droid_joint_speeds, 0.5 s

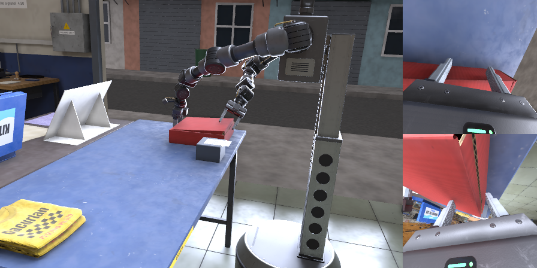R joints 58 33 -111 118 -8 -39 30, 390 -23 886, 30 63 -71, -90 -5 -42, 70. L joints 75 -12 -127 30 -39 18 -28, 669 -7 853, 20 -23 -95, 3 -97 24, 80. Torso joints 855. Base. Camera 11 1652 1331, 28 -92 -28, -95 -31 4

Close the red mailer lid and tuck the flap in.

[-0.02, 0.00, 0.00, -0.02, 0.02, 0.01, -0.03, 0.36, 0.00, 0.00, 0.00, 0.00, 0.00, 0.00, 0.00, 0.28, 0.000, 0.000, 0.000, 0.000]
